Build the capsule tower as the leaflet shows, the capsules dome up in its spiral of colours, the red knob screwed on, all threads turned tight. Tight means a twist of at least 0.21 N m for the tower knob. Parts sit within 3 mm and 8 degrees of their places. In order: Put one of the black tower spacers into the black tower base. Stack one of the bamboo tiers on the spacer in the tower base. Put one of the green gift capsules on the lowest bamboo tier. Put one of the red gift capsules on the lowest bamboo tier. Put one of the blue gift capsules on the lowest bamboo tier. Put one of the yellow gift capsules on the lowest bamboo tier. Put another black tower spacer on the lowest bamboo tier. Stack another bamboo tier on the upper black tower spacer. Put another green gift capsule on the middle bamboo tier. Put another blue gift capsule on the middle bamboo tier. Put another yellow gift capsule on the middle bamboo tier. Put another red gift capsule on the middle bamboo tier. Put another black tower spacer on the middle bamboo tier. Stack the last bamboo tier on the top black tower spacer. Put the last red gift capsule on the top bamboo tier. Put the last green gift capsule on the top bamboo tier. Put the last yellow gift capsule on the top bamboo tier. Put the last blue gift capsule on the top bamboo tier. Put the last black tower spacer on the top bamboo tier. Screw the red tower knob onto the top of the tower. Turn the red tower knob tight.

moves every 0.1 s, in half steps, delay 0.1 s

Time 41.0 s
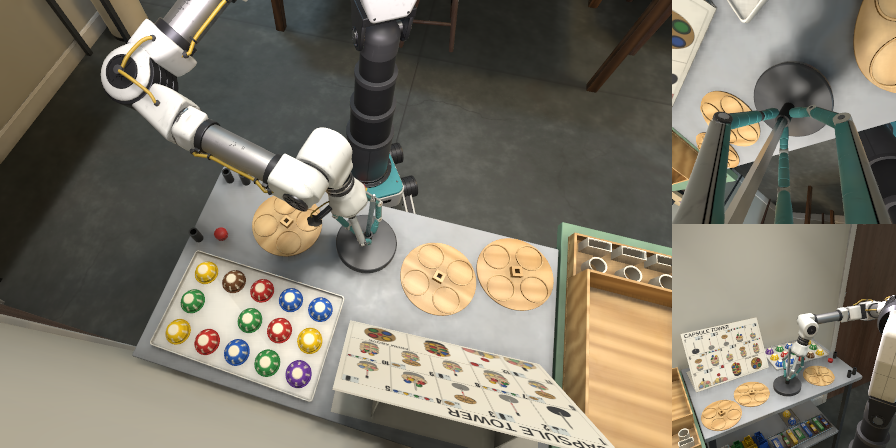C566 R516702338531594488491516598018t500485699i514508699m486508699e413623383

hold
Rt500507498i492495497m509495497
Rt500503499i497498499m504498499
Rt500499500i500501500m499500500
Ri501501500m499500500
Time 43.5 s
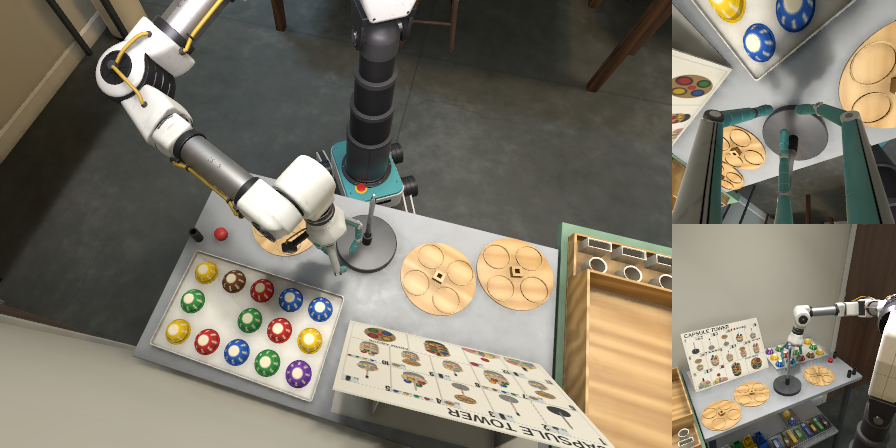C566 R502699322519598493493509599040t500474700i523513699m477514699e414620381

R620502466504510514500
R628502483505510512500
R631502492505508512500
R632502498503508511500
R630502502503508511500
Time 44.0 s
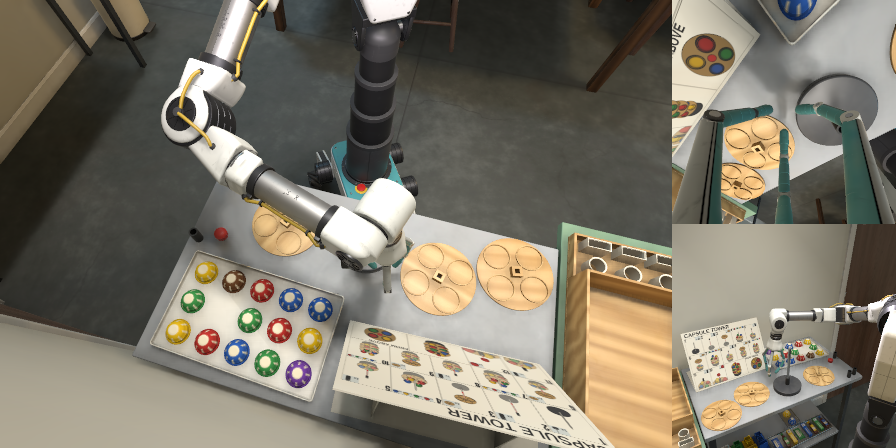C566 R527700316510599497500503600040t500474700i523513699m477514699e440628364

R626504505503508511500
R617506507503508511500
R596508507502506509500
R573510506502504507500
R544516504
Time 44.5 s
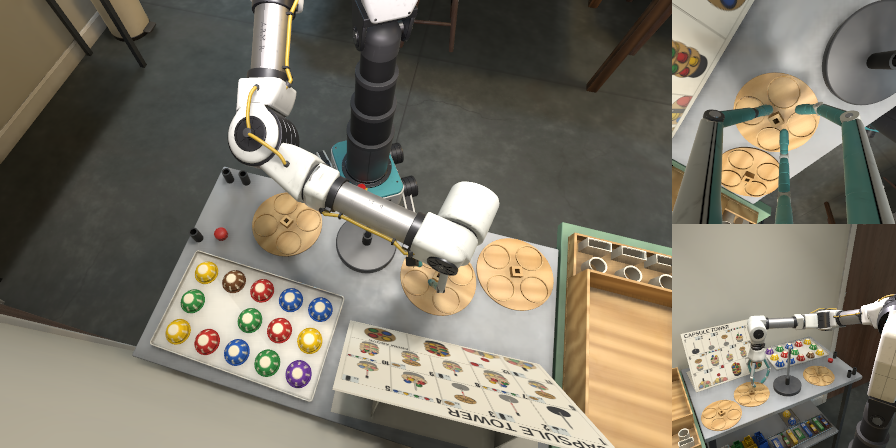C566 R552702316502600500505500600040t500474700i523513699m477514699e468629355

R524520503
R510516501
R505510504
hold
hold
